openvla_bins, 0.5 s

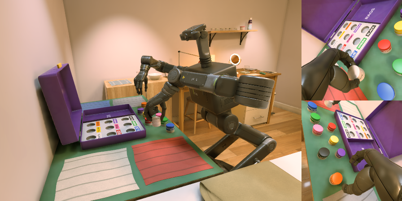R -53 -63 1226, 4 95 31, -46 30 -84, 61, tips 15 9 124, 24 85 125, 6 85 125, -10 40 67, -22 39 60. L 26 84 859, 5 95 31, 99 -1 -12, 34, tips 15 -22 124, 24 -71 126, 6 -71 125, -10 -41 57, -22 -41 51. Base. Camera 440, -4 -95 -31

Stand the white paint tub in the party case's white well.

128 128 128 128 128 128 164 128 128 128 128 128 128 128 128 128 128 128 128 128 128 128 48 124 110 127 111 122 52 128 128 128 128 128 128 128 128 128 127 127 127 128 128 128 128 128 128
